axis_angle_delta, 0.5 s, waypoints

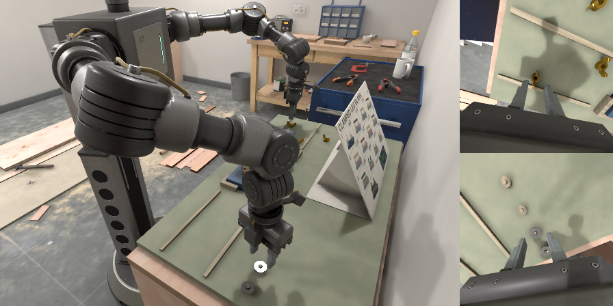R 510 -454 75, 0 0 -100, 77 -64 0, 41. L 621 305 79, 0 0 -100, -30 -96 0, 32. Base. Camera 498 -843 600, -12 83 -54, 99 13 -2

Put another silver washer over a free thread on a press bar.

right position: -0.2 0.2 -3.7; gripper: 4.1
left position: 0.0 0.0 0.0
